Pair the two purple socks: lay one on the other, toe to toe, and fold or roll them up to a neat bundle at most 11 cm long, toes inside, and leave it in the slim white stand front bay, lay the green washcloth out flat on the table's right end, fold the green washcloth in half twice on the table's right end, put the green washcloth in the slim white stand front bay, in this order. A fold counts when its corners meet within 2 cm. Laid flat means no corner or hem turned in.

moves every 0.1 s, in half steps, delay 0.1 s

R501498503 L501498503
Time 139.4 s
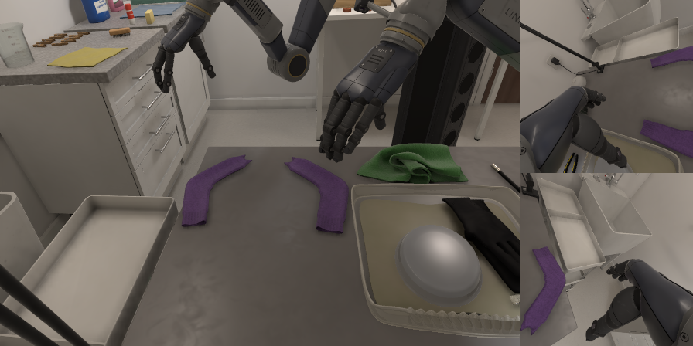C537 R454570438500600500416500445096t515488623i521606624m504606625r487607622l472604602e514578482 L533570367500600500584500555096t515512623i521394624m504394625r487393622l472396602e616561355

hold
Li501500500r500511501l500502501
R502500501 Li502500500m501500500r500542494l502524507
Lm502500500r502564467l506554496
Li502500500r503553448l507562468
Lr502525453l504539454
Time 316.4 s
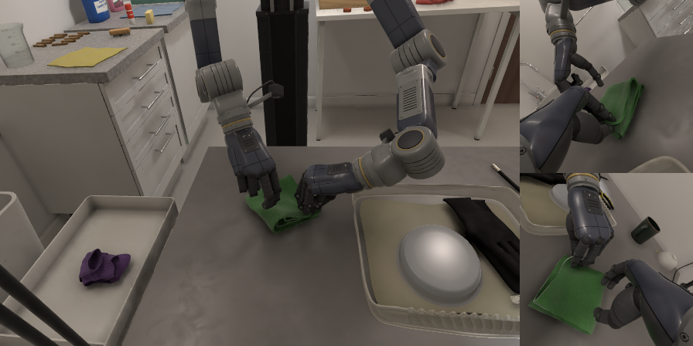C537 R494611381500600501539500408042t515519624i524575626m506575625r490540566l479539560e461588474 L517619379465593504590535475000t515461625i523451625m506453625r490457556l478458551e582567437

R503498490500520500500
hold
hold
hold
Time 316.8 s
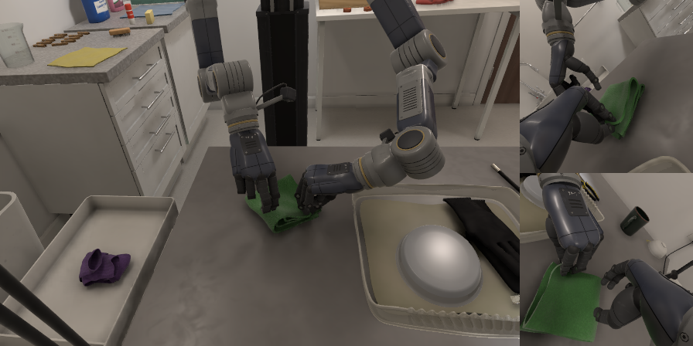C537 R494611379500600500527500404042t515519624i524575626m506575625r490540566l479539560e463587473 L517619379465593504590535475000t515461625i524451625m506453625r490457556l478458551e582567437

R502502501500496500500t500501500i500499500m500499500
R502504501500490500500
R502508501498482499500
R504512500498476499500
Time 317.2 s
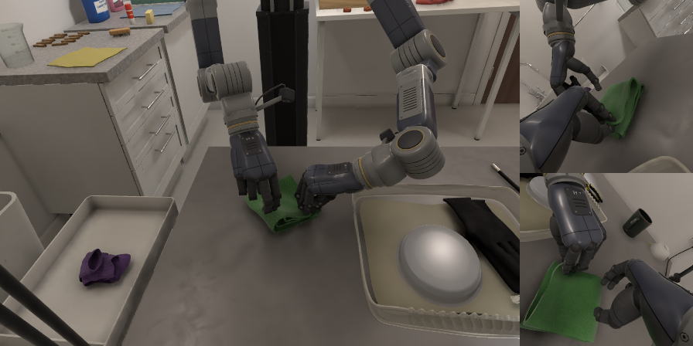C537 R495611379500600500532500405040t515519624i524574626m506575625r490540566l479539560e463587473 L517619379465593504590535475000t515461625i524451625m506453625r490457556l478458551e582567437

R504516500500478500500
R502518501500480500500
R502522501500486500500
R500524500
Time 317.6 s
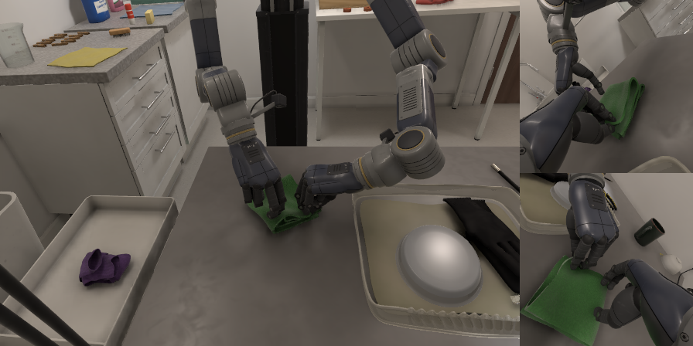C537 R495616379500600500547500412040t515519624i524574626m506574625r490540566l479539560e462587472 L517619379465593504590535475000t515461625i524451625m506453625r490457556l478458551e582567437

R499522502
R499516502
Ri499500500
hold
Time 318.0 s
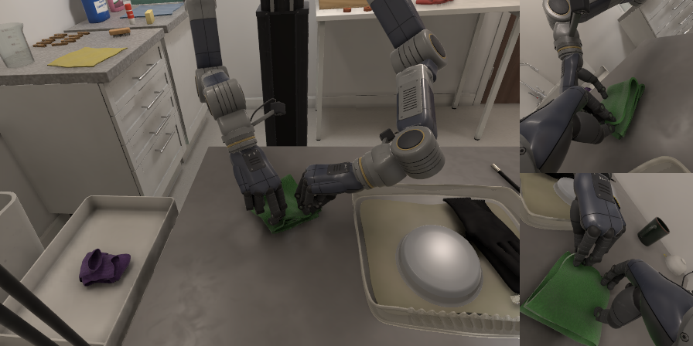C537 R496619379500600500548500412040t515520624i524574625m506574625r490540566l479539560e461587473 L517619379465593504590535475000t515461625i523451625m506453625r490457556l478458551e582567437

R498500504
R500492504
R501478507500500500500
R502466514496500498500t500503500i500496500m500496500
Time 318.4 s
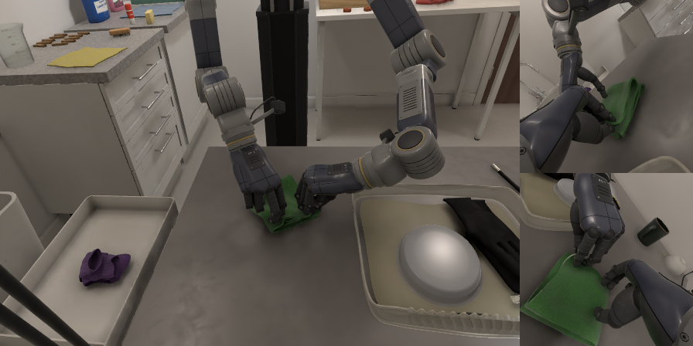C537 R496618379500600500548500412039t515520624i523574625m506574625r490540566l479539560e461587473 L517619379465593504590535475000t515461625i524451625m506453625r490457556l478458551e582567437

R508462536491500495500t500511500i501488500m500488500
R516466556488498494500t500512500i501488500m500488500
R521478558486496493500t500511500i500488500m500488500
R524490553486494493500t500504500i500494500m500495500
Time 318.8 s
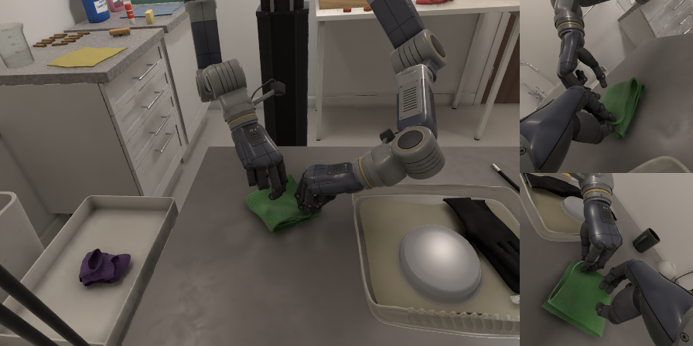C537 R498610387504600492549491413019t515530624i524563626m506563625r490540566l479539560e460590480 L517619379465593504590535475000t515461625i524451625m506453625r490457556l478458551e582567437

R527500543490492493500t500503500m500496500
R528506533492492494500t501505499i499496499m500497499
R523510525494492495500t502518494i498491497m499491496r500500497l500500498
R518514523493494496500t500503499i499498499m500498499r500500499l500500499
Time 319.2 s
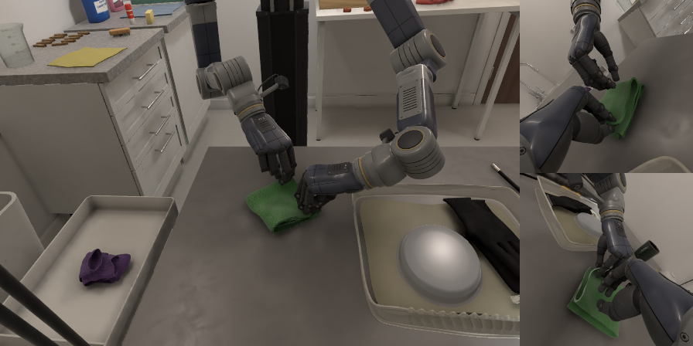C537 R504611396510598485553482417007t515535624i523557625m506558625r490540566l479539560e458593491 L517619379465593504590535475000t515461625i524451625m506453625r490457556l478458551e582567437

R511522517t499497501i501503501m500502501r500500501l501500500
R503530511498498499500r500500502l500500501
R498530508
R496526507 L498504504499500497500
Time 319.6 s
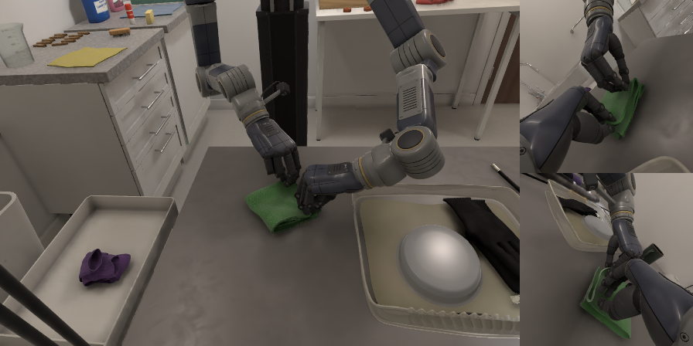C537 R506616399511598482555479419007t515536624i524558626m506558625r490540566l479539559e457593496 L517619379465593504590535475000t515461625i524451625m506453625r490457556l478458551e582567437

R498518504
R499510502 L498502504498500495500e505492496
L498496504498500487500
L498490504497500485500
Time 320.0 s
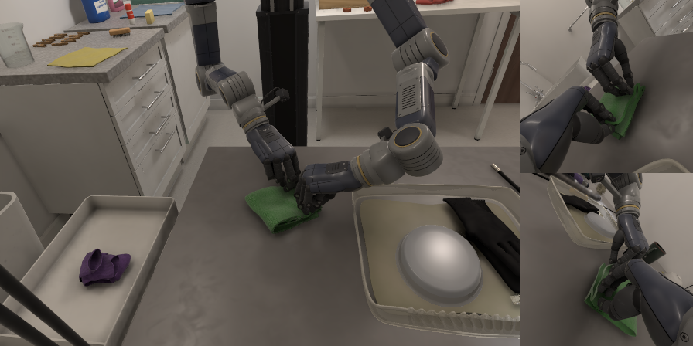C537 R506619399512598482555479419007t515536624i524559626m506558625r490540566l478539560e457593498 L516619379468595503591532475000t515461625i524451625m506453625r490457556l478458551e583566437

Rt500498501 L498490504496500487500
L496492503497500489500t505463481i495517492
Ri499500499 Lt504473487i497510495m499508493r500501502l500501501
Rt501498501m500501500 Lt501495496i500493500m500492498r500501504l501502506
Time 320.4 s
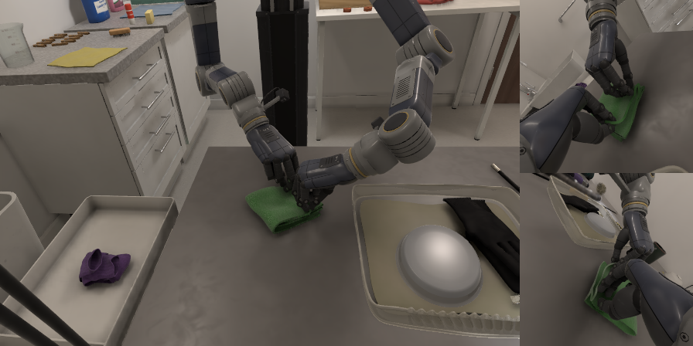C537 R506619399512598482555479419007t515536624i524559626m506558625r490540566l478539560e457593498 L516617380476597501594523474000t514461625i523451625m506453625r490457556l478458551e585565437

Lt501510499i501485500m500484500r500504507l501502505
Rt501497501 Lt500514500i500484500m501481501r500502508l501501507
Lt500516501i499485499m501483501
L499498502t500507501i500494500m501493501
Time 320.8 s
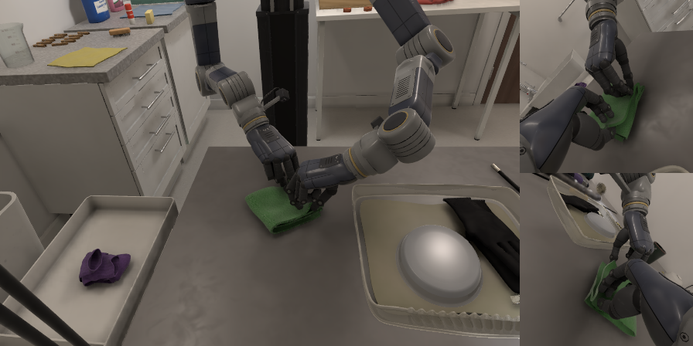C537 R506619399512598482555479419008t515536625i523559625m506558625r490540566l478539560e457593498 L516617380477597501594523474018t515470624i524436625m506436625r490460564l479461557e585565437

Ri501500501 Li500499500m500499500l500500501
Rm501501501 Lr500500501
L504498502499500497500t500499500
Rt500496500 L507498499m500501500
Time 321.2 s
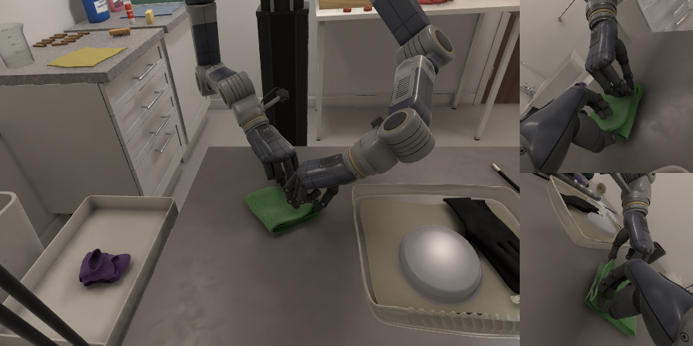C537 R506619399512598482555479419008t515536625i524558626m507559625r490540566l478539560e457593498 L516617380477597501594523474026t515474624i524433625m506432625r490460566l479461559e585564437

L513496498498500495500
Rm500501500 L516490499497498492500
L518478500498494490500
Rm499501500 L522468498498490490500t500505500i500495500m500495500
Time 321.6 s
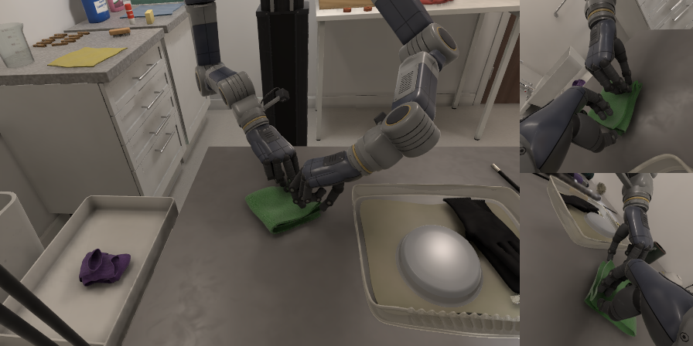C537 R506619399512598482555479419009t515535624i524558626m507558625r490540566l478539560e457593498 L520616379482598499595518475025t515474624i524433625m506433625r490460566l479461559e587564437

Rt500497501 L539458495499478488500t500508500i500492500m500492500
L556452496501468485500
Rt500498501 L570452496504462484500e554484521
Ri499500500 L571456494506460485500e551480520
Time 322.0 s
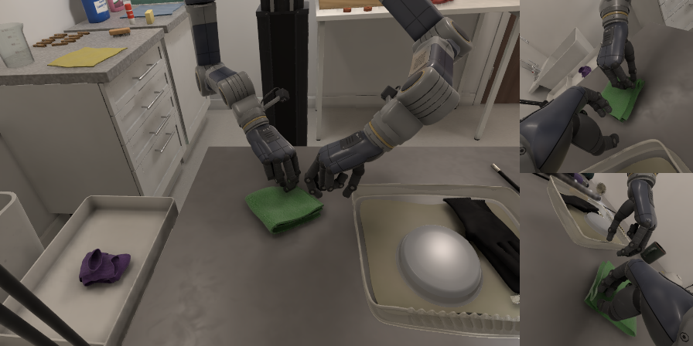C537 R506619399512598482555479419009t515534624i524558626m506559625r490540566l478539560e457593498 L530606378492600497600508494040t515481624i524426625m506426625r490460566l479461559e595562440

L555466495506468489500e534484513
L533478497504480493500e519488507
L516490499
Rt501499501m500500501
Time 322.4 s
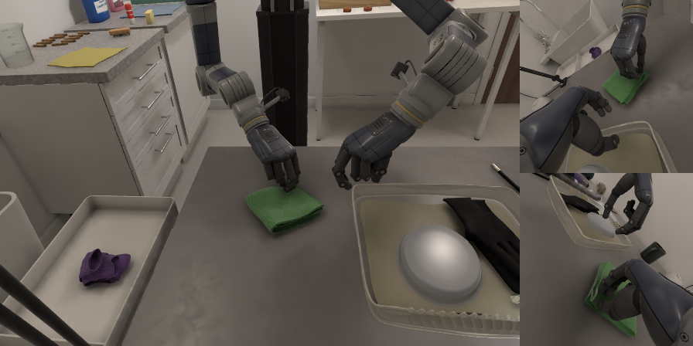C537 R506619399511598482555479419009t515534625i523558626m506559625r490540566l478539560e457593498 L541600376500600500599500515041t515482624i524425625m506425625r490460566l479461559e603559444

hold
Ri501500499 L497498501500500500500
Rm501501500
R499500502t500499500
R499496502
